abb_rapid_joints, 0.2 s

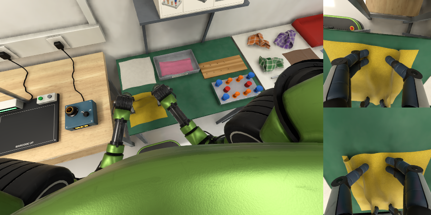R joints -23 -9 109 -16 -64 -155, 449 -94 817, -1 0 -100, -100 0 1, 37, tips 0 -28 145, 12 27 146, -12 27 146. L joints -23 -10 110 -16 -64 -155, 441 99 817, -1 0 -100, 100 0 -1, 37, tips 0 27 145, 12 -26 146, -12 -26 147. Torso joints 651. Base. Head -15 69. Camera 85 -14 1630, 35 -9 -93, -26 -97 0
T_ROB_R: MoveAbsJ [-22.9,-8.6,109.0,-15.9,-64.1,-154.9], vmax, fine, tool0;
T_ROB_R: g_MoveTo 37.2;
T_ROB_R: Set_thumb [0.0,-27.7,145.0];
T_ROB_R: Set_index [11.5,26.6,146.4];
T_ROB_R: Set_middle [-11.5,26.5,146.4];
T_ROB_L: MoveAbsJ [-22.8,-9.8,110.2,-15.8,-64.1,-155.2], vmax, fine, tool0;
T_ROB_L: g_MoveTo 36.7;
T_ROB_L: Set_thumb [0.0,27.5,145.4];
T_ROB_L: Set_index [11.5,-26.5,146.4];
T_ROB_L: Set_middle [-11.5,-26.3,146.5];
Set_torso [650.7];
Set_base [0.0,0.0,0.0];
Set_head [-14.9,68.7];

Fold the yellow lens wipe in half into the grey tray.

T_ROB_R: MoveAbsJ [-22.9,-8.7,109.4,-15.8,-64.6,-155.1], vmax, fine, tool0;
T_ROB_R: g_MoveTo 34.3;
T_ROB_R: Set_thumb [0.0,-25.3,144.5];
T_ROB_R: Set_index [11.5,24.6,145.9];
T_ROB_R: Set_middle [-11.5,24.5,145.9];
T_ROB_L: MoveAbsJ [-22.7,-9.9,110.0,-15.8,-63.9,-155.2], vmax, fine, tool0;
T_ROB_L: Set_thumb [0.0,27.8,145.6];
T_ROB_L: Set_index [11.5,-25.9,146.2];
T_ROB_L: Set_middle [-11.5,-25.7,146.1];
Set_base [0.0,-0.2,0.0];
